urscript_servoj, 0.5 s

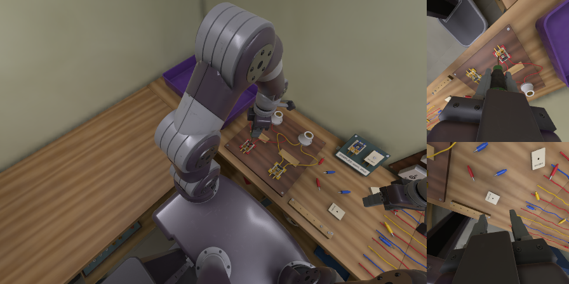R joints 9 14 22 103 0 41 -45, 422 -250 172, 1 -1 -100, 59 -81 1, 52. L joints 1 1 27 115 0 37 131, 359 193 177, 0 0 -100, 75 66 0, 30. Torso joints 706. Base. Camera -12 46 749, 34 34 -88, 71 -70 0
servoj([0.1640, 0.2459, 0.3792, 1.7977, -0.0060, 0.7093, -0.7864]) # right
rq_move(115) # right
servoj([0.0138, 0.0189, 0.4717, 2.0096, -0.0001, 0.6404, 2.2793]) # left
rq_move(173) # left
set_torso([0.706])
set_base([0.000, 0.000, 0.0000])

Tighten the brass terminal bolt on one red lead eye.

servoj([0.0167, 0.0303, 0.4875, 2.0122, 0.0108, 0.6055, 2.2676]) # left
rq_move(199) # left
set_base([0.000, 0.000, 0.0001])
